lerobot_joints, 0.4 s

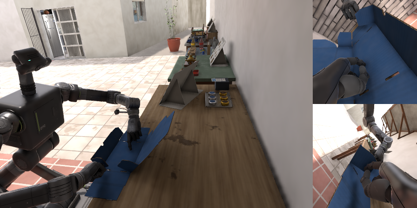R joints 61 66 -57 100 133 -52 -98, 496 -208 30, 38 42 -82, -18 91 38, 0, tips 32 77 95, 29 109 121, 6 40 64, -10 37 58, -22 37 55. L joints 72 39 -60 94 88 -62 -43, 548 91 7, 18 -7 -98, -10 99 -9, 0, tips 33 -78 94, 29 -110 121, 5 -40 64, -10 -38 59, -22 -38 54. Torso joints 169. Base. Camera 910 -783 664, -22 88 -42, 97 21 -8
{"right_j1.pos": 60.7, "right_j2.pos": 66.2, "right_j3.pos": -56.9, "right_j4.pos": 100.2, "right_j5.pos": 132.7, "right_j6.pos": -52.2, "right_j7.pos": -98.3, "right_grip.pos": 0, "right_thumb_x.pos": 32.5, "right_thumb_y.pos": 77.4, "right_thumb_z.pos": 94.8, "right_index_x.pos": 28.7, "right_index_y.pos": 108.9, "right_index_z.pos": 121.5, "right_middle_x.pos": 5.7, "right_middle_y.pos": 40.0, "right_middle_z.pos": 64.2, "right_ring_x.pos": -10.1, "right_ring_y.pos": 37.4, "right_ring_z.pos": 58.4, "right_little_x.pos": -22.2, "right_little_y.pos": 37.3, "right_little_z.pos": 54.6, "left_j1.pos": 71.8, "left_j2.pos": 39.4, "left_j3.pos": -60.4, "left_j4.pos": 94.3, "left_j5.pos": 88.1, "left_j6.pos": -62.1, "left_j7.pos": -43.2, "left_grip.pos": 0, "left_thumb_x.pos": 32.9, "left_thumb_y.pos": -78.0, "left_thumb_z.pos": 94.4, "left_index_x.pos": 29.1, "left_index_y.pos": -110.0, "left_index_z.pos": 120.9, "left_middle_x.pos": 5.4, "left_middle_y.pos": -40.2, "left_middle_z.pos": 64.0, "left_ring_x.pos": -9.8, "left_ring_y.pos": -38.1, "left_ring_z.pos": 59.0, "left_little_x.pos": -22.1, "left_little_y.pos": -37.7, "left_little_z.pos": 54.4, "t1.pos": 168.8, "forward.pos": 0.0, "left.pos": 0.0, "turn_left.pos": 0.0}

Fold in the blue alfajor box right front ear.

{"right_j1.pos": 65.1, "right_j2.pos": 60.4, "right_j3.pos": -61.0, "right_j4.pos": 100.6, "right_j5.pos": 127.7, "right_j6.pos": -52.1, "right_j7.pos": -90.1, "right_grip.pos": 0, "right_thumb_x.pos": 33.0, "right_thumb_y.pos": 77.0, "right_thumb_z.pos": 95.1, "right_index_x.pos": 27.5, "right_index_y.pos": 110.8, "right_index_z.pos": 121.5, "right_middle_x.pos": 5.6, "right_middle_y.pos": 39.6, "right_middle_z.pos": 64.8, "right_ring_x.pos": -10.2, "right_ring_y.pos": 37.4, "right_ring_z.pos": 58.3, "right_little_x.pos": -21.9, "right_little_y.pos": 37.4, "right_little_z.pos": 54.6, "left_j1.pos": 72.2, "left_j2.pos": 38.9, "left_j3.pos": -62.0, "left_j4.pos": 94.0, "left_j5.pos": 86.3, "left_j6.pos": -63.7, "left_j7.pos": -43.1, "left_grip.pos": 0, "left_thumb_x.pos": 33.3, "left_thumb_y.pos": -78.0, "left_thumb_z.pos": 94.4, "left_index_x.pos": 31.1, "left_index_y.pos": -86.0, "left_index_z.pos": 126.9, "left_middle_x.pos": 5.4, "left_middle_y.pos": -40.2, "left_middle_z.pos": 63.9, "left_ring_x.pos": -9.8, "left_ring_y.pos": -38.1, "left_ring_z.pos": 58.9, "left_little_x.pos": -21.7, "left_little_y.pos": -36.9, "left_little_z.pos": 54.7, "t1.pos": 168.3, "forward.pos": 0.0, "left.pos": 0.1, "turn_left.pos": 0.0}
